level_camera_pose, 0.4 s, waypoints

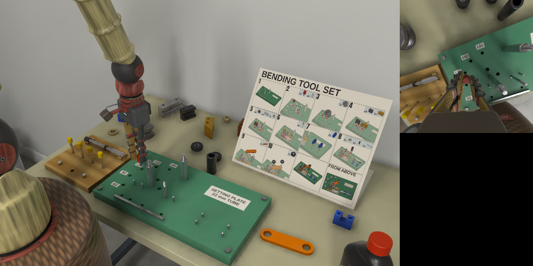R -198 665 895, 0 100 0, 63 0 -78, 17. Base. Camera 754, -2 55 83, 100 3 0
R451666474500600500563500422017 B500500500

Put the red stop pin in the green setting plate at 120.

R450667474500600500563500422000
